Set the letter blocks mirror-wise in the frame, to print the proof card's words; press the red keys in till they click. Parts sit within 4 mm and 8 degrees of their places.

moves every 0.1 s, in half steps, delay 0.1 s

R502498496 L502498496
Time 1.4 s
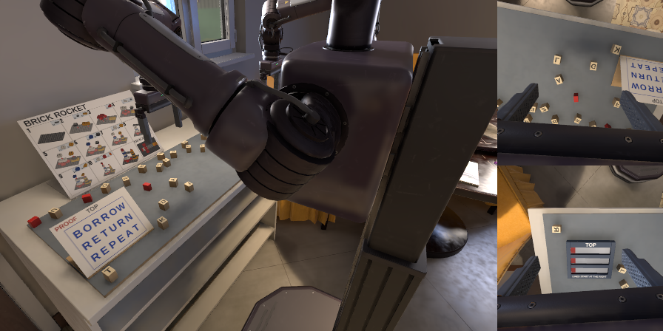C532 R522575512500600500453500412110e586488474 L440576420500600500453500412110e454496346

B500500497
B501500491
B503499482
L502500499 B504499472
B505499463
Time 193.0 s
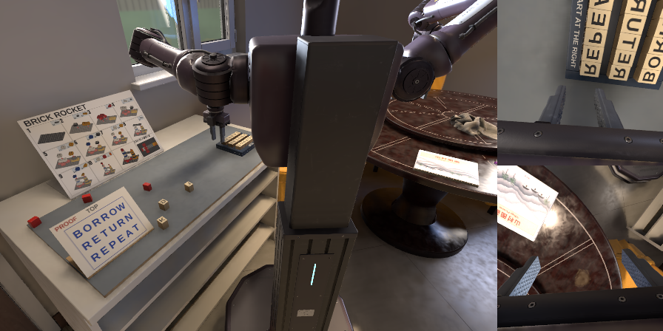C532 R651575494500600500400500497110e651487420 L463627509500600501586500448038e426524457

L436498417497494500500
L436500417500492500500
L438500418500492500500e453532402
L436500417500492500500
L435500418500492500500
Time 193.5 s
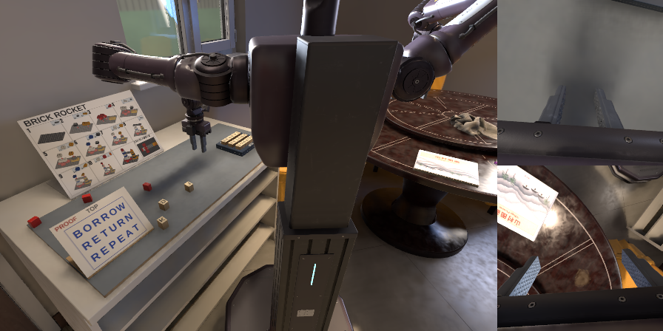C532 R651575494500600500400500497110e651487420 L444627484500600501589500455038e408532425

L438498418500492500500
L438498418499492501500
L438500418499494501500e501526397
L438500418500494500500e510508400
L436500417e517490407
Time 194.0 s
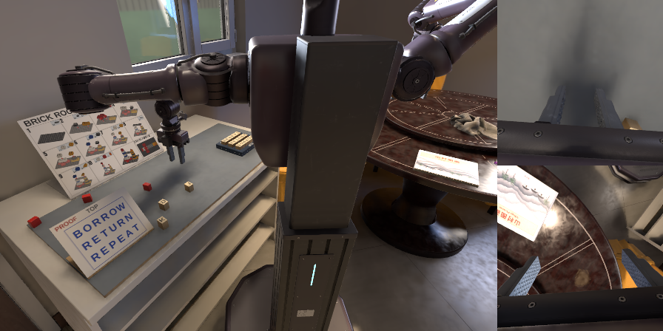C532 R651575494500600500400500497110e651487420 L428627464500600501592500461038e407539399

L436500417499496501500e520476415
Re500500503 L440500421500496500500e524462428
L442504425500496500500e525454438
L453508439e521468456
L469514458e513482476
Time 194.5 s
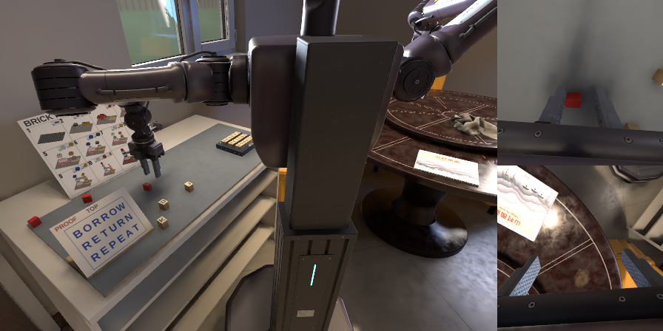C532 R651575494500600500400500497110e651488421 L410628441500600500593500464038e414530373

L483514477e506494489
L493506490
hold
L501498499
hold
hold
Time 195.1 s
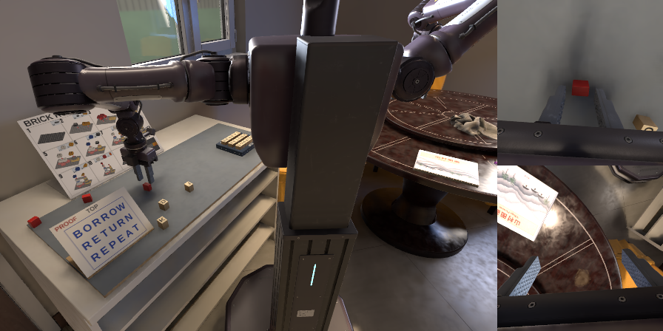C532 R651575494500600500400500497110e651487421 L408630438500600500593500464038e415529372

hold
L503500500
hold
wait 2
L500512497500498500500
L500524497
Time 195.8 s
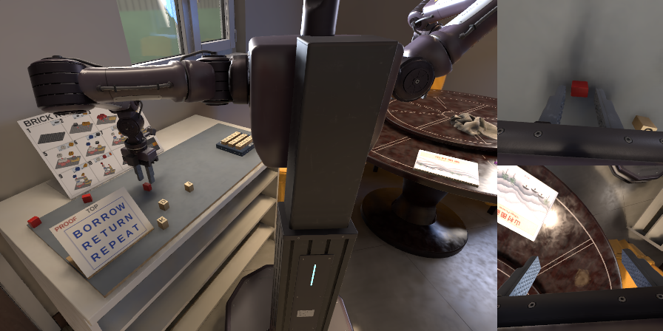C532 R651575494500600500400500497110e651487421 L408631438500600500593500464038e415529372

L501524499
L501518499
L501510499
hold
hold
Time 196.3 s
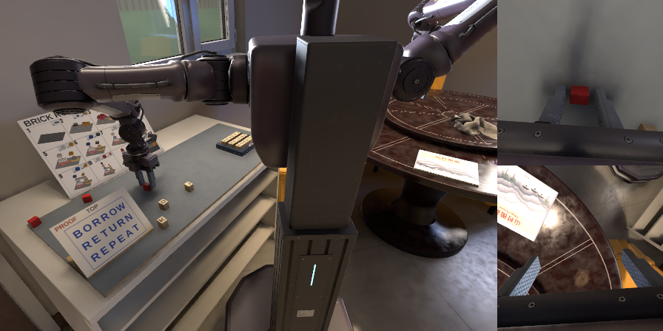C532 R651575494500600500400500497110e651487421 L408636438500600500594500465038e414529374

L499498499500500500462
hold
hold
hold
hold
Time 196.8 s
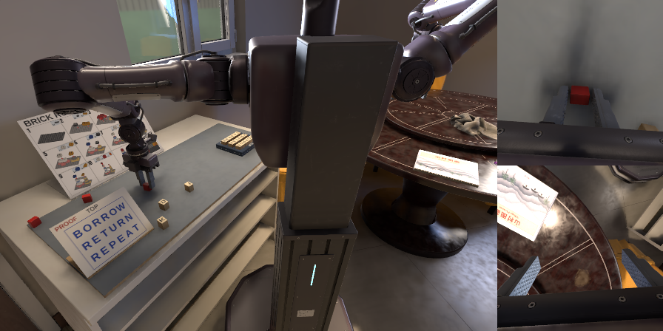C532 R651575494500600500400500497110e651487421 L408636438500600500594500465025e414529374

hold
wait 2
L501482499
L501462499
L506446500
L511442506
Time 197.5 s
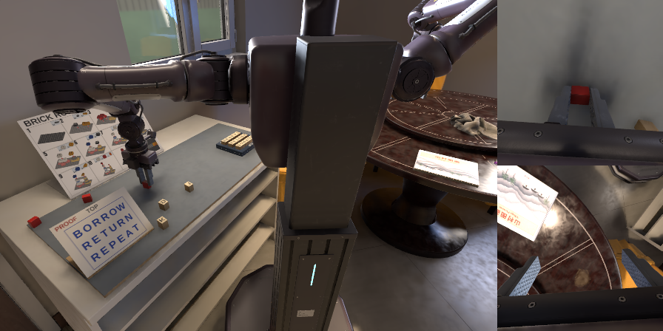C532 R651575494500600500400500497110e651487421 L408630438500600500594500465024e415528372

L527458524e493490516
L547482544e480502540
L565496559499502501500e470520558
L575500569500504500500e469528574
L579500573500504500500
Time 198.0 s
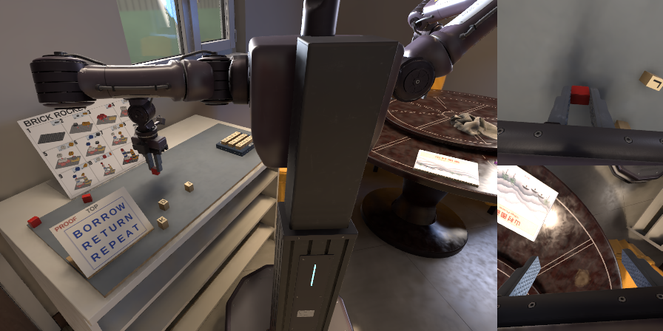C532 R651575494500600500400500497110e651487421 L420623450500600500593500464024e410531384

L581500572500504500500
L581498575501506499500
L579498573501506499500
L579498573500506500500
L581498575500508500500
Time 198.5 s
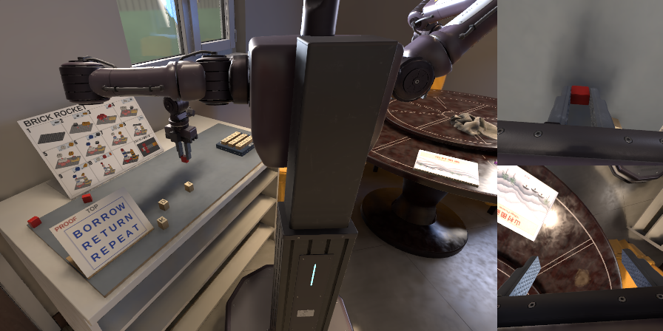C532 R651575494500600500400500497110e651487420 L440623468500600500592500460024e406536407

L581498575500508500500e523518619
L581500572501508499500e533504615
L581498572503510500500e543488613
L581498572501510501500e552474612
Re499498504 L579498573500508500500e564462606
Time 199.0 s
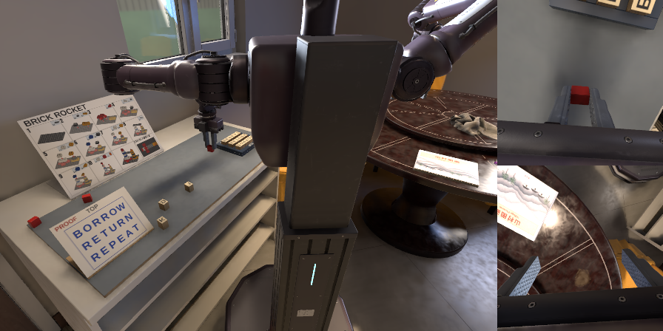C532 R651575494500600500400500497110e651487420 L465623491500600500588500452024e416536445

L579498573501506499500e571454596
L579498573501506499500e579458588
L579498573500506500500e586466580
L578498572500504500500e592482572
L579498573503504500500
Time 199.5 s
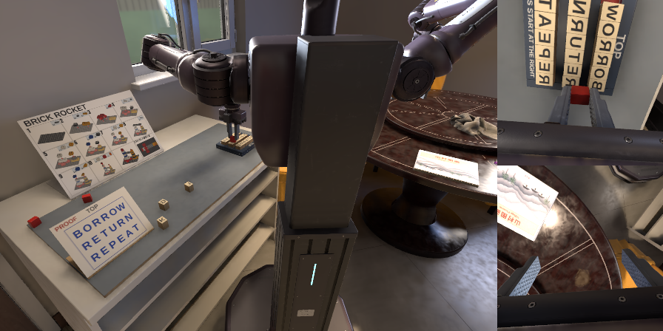C532 R651575494500600500400500497110e651487420 L485623510500600499585500447024e434527465

L576500571503504500500
L569502564
L551506545501502499500
L531512528
L511508511
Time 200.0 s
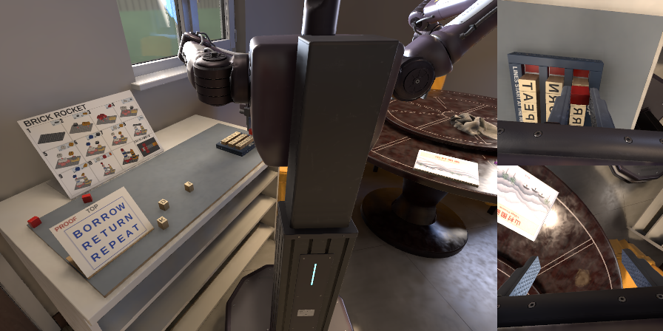C532 R652576494500600500400500497110e651487420 L505624529500600500584500445024e457529478

L500502500
hold
hold
hold
hold
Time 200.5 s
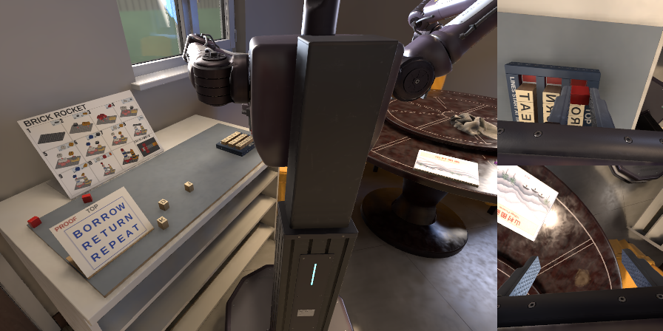C532 R651575494500600500400500497110e651487420 L506625530500600500583500445024e460530478

L497498497
L494498497
hold
hold
hold
L497508500
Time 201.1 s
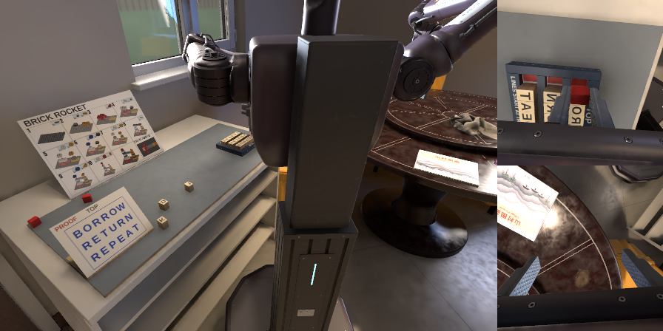C532 R652575494500600500400500497110e651487420 L506625530500600500583500445024e459530478

L497516500
L497520500
L499518499
L499514499
L499512499
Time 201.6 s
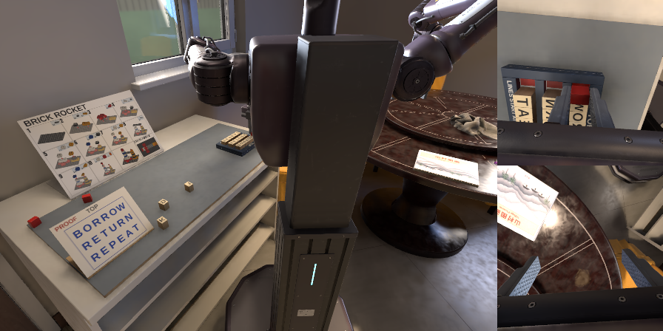C532 R652575494500600500400500497110e651487420 L506630531500600500583500445024e460532479

L500510497
L500510497
L499508499
L499506499
hold
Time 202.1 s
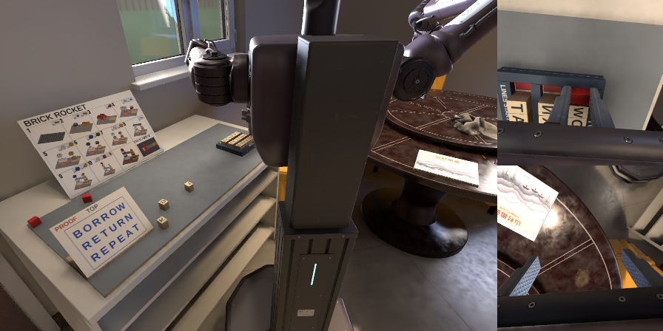C532 R652575494500600500400500497110e651487420 L506633531500600500583500445024e461534479

hold
L499500499499500499510
L499500499499500499507
hold
hold
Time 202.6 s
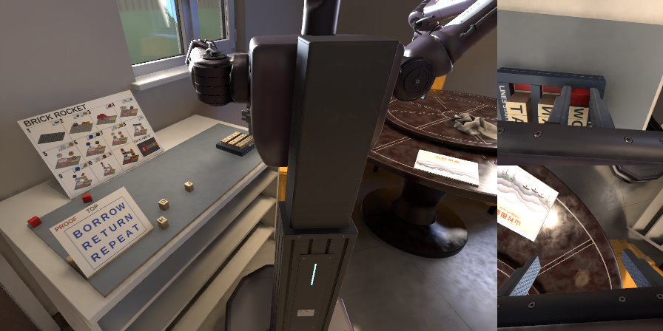C532 R652575494500600500400500497110e651487420 L506633531500600499583499445024e461534479

hold
hold
L497496497
L497482497
L497468497
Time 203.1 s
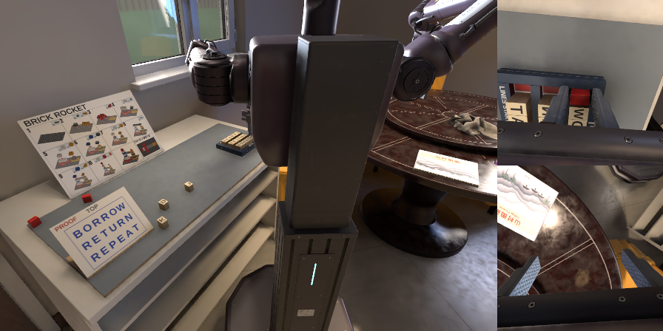C532 R652575494500600500400500497110e651487420 L506633531500600499583499445031e461534479

L493470493
L483480486500500500507
L462490470500498500500
L441496455500494500500
L424500444500492500500
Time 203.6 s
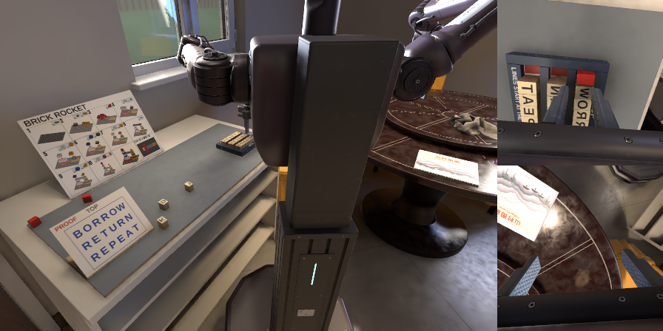C532 R652575494500600500400500497110e651487420 L498627525500600500585500447036e450530475

L415500435500490500500
L412500432500488500500
L414498434500486500500e424494441
Re501504507 L414498434500482500500e431494436
L415500435499480501500
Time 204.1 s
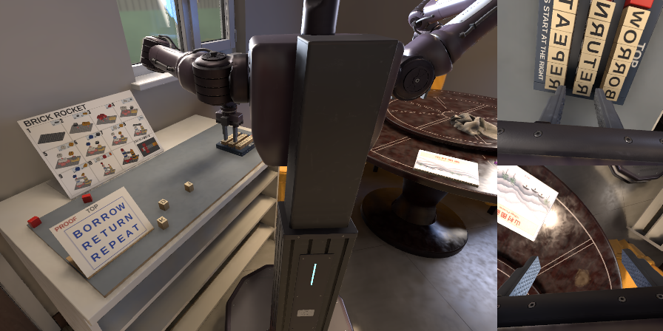C532 R651575494500600500400500497110e651487420 L477627509500600500590500456038e431529462

L412500432499480501500
L414498434500478500500
L414500434499478499500
L414500434500478500500
L414500434500478500500
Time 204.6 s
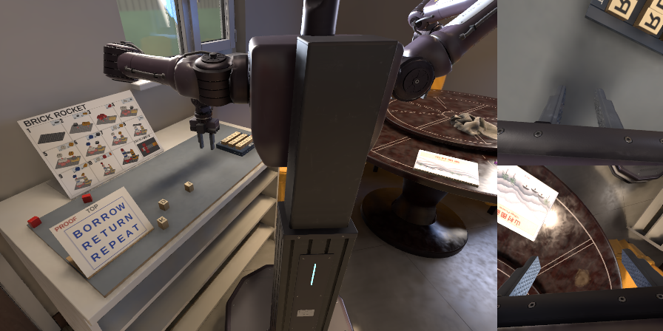C532 R651575494500600500400500497110e651488420 L453627491500600500597500475038e413531439

L414500434499478501500
L415498435499478501500
L415498435500478500500
L415500435500478500500
L415500435500478500500
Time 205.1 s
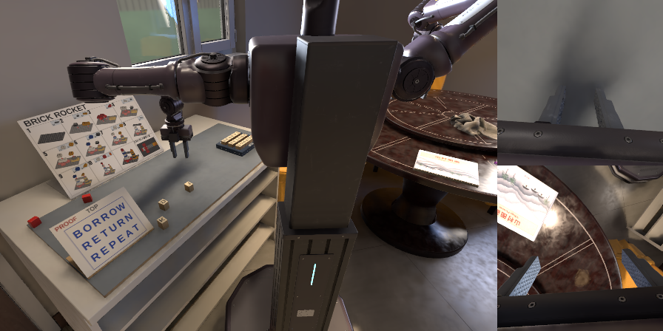C532 R651575494500600500400500497110e651488420 L429627473501600500600499497038e406536410

L414500434500476500500
L415500432499476501500e511498429
L416498434499478501500e510480442
L415498435499478501500e510470450
Re499500501 L415500435500478500500e513464459
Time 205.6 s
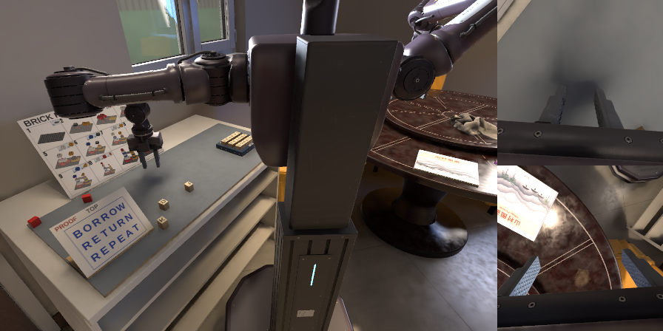C532 R651575494500600500400500497110e651487420 L405628455501600500598499519038e409537387

L415498435501480501500e513464467
L415498435501482501500e513480470
L415498435500482500500e510492476
L416498434499486501500
L416500434499488501500
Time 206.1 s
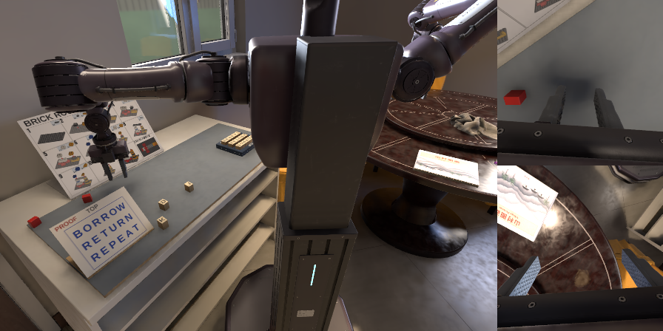C532 R651575494500600500400500497110e651488420 L381627437501600500593499537038e412530377

L419502436500490500500
L426504444501492501500
L445512456
L467516473500498500500e494510511
L487508487500498500500
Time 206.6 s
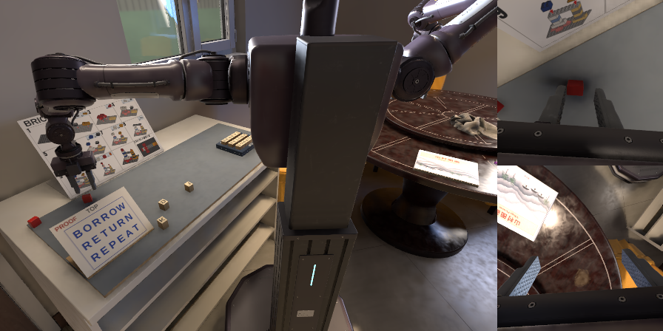C532 R651575494500600500400500497110e651488421 L362630423501600500590500543038e412529378

L496500496
L500498497
hold
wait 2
L504498499
L506498500
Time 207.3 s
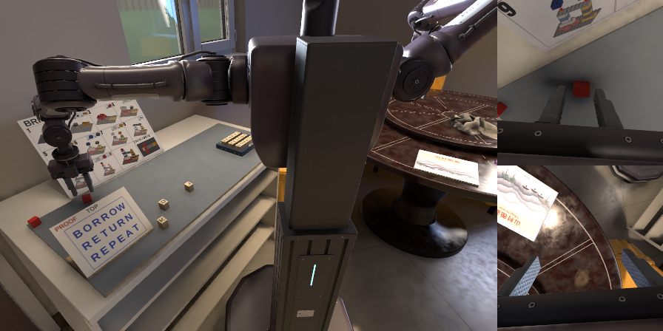C532 R651575494500600500400500497110e651488421 L361631422500600500590500544038e412530378

hold
hold
hold
L501510499500498500500
L504522499500496500500
L503524500
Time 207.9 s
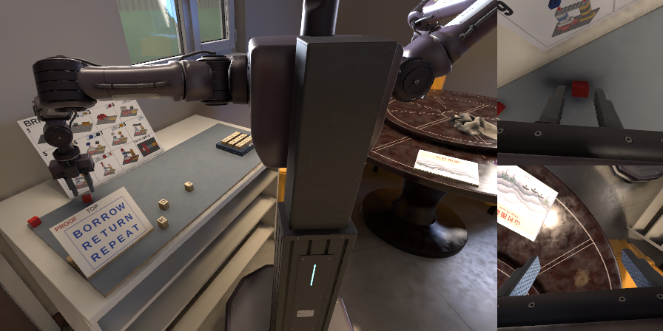C532 R651575494500600500400500497110e651488421 L361632422501600500590500545038e411530379

L501518499
L501508499
hold
L501498499
L501498499500500503462
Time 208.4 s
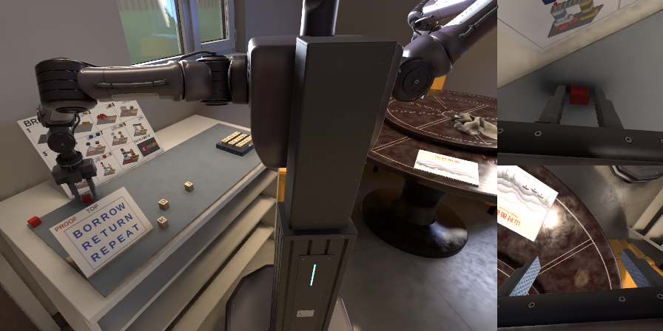C532 R651575494500600500400500497110e651488421 L361636422501600500589500545038e411531380

hold
L500498497500500500500
hold
hold
hold
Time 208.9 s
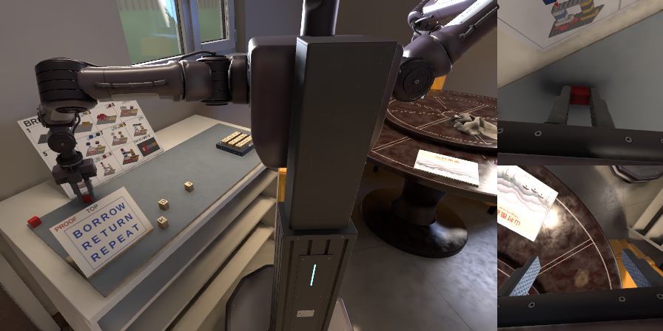C532 R651575494500600500400500497110e651488421 L361636422500600500589500545024e411531380

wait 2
L503482497
L504462499
L504446501
L510440507
L527456521500502500500
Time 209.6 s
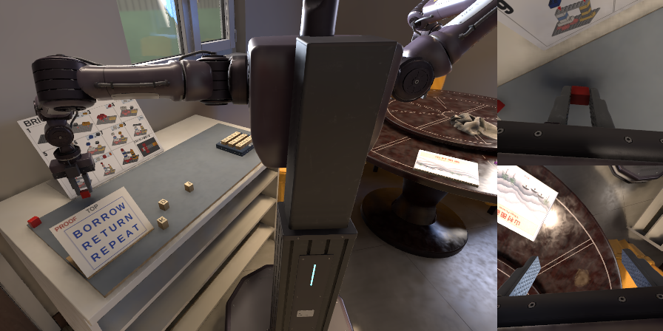C532 R651575494500600500400500497110e651488421 L362629422500600500589500545024e412529377

L548480537500504500500
L565494554500508500500
L579498565500510500500
L585498568501512499500
L584498566501514499500e490514521
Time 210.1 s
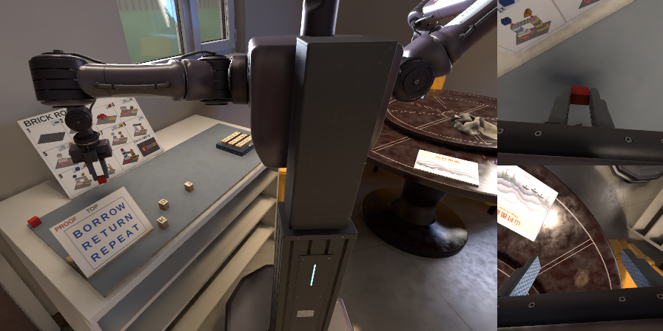C532 R651575494500600500400500497110e651488421 L376623434499600500591501540024e413527376

L582498568500516500500e487514527
L582498568500520500500e485514538
L584500566500522500500
L582500568501522499500
L584500566501522499500
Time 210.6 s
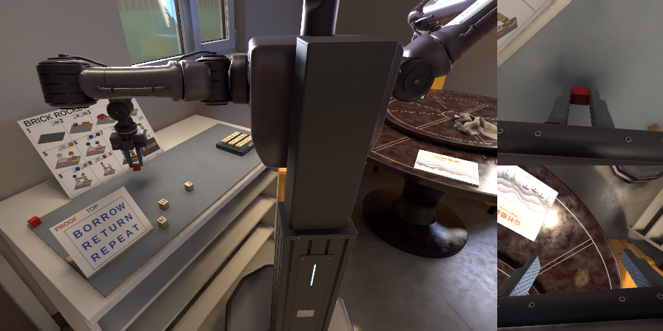C532 R651575494500600500400500497110e651488420 L398623454499600500597501524024e409531385

L581498566500524500500
L581498566500524500500
L582498568500522500500
L584498566500522500500
L584498566501524499500
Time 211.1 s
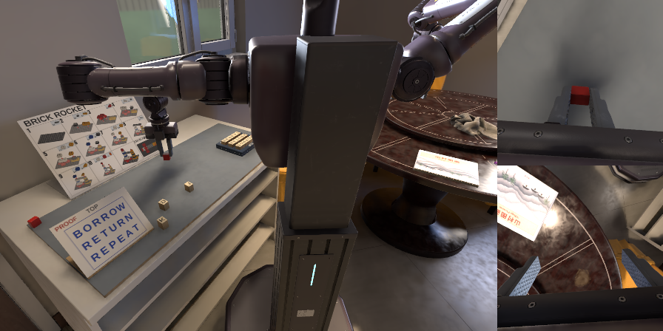C532 R651575494500600500400500497110e651488420 L421623473499600500600501502024e406535404

L581500566501524499500
L581498566500522500500e517516599
L582498568500522500500e526508602
L582498568500522500500e534494605
L582500565500522500500e541480603
